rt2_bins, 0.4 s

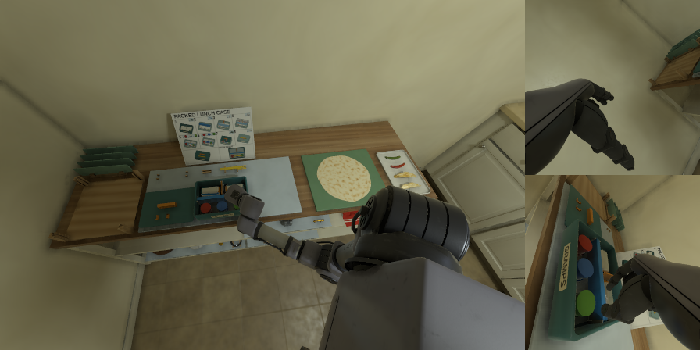R 464 -325 130, 11 -37 -92, 99 0 11, 14, tips 15 26 125, 22 67 126, 5 43 74, -11 40 66, -27 37 60. L 386 238 296, 52 30 -80, -83 -7 -56, 96, tips 15 12 123, 26 -105 124, 5 -106 125, -16 -106 122, -40 -102 103. Base. Camera 191 -60 952, 23 -45 -86, -89 -46 0

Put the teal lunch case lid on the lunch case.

0 128 128 128 128 128 128 218 128 128 128 128 128 128 128 128 128 128 128 128 128 128 128 128 128 128 128 128 128 0 128 128 128 128 128 128 128 128 128 128 128 128 128 128 128 136 130 129
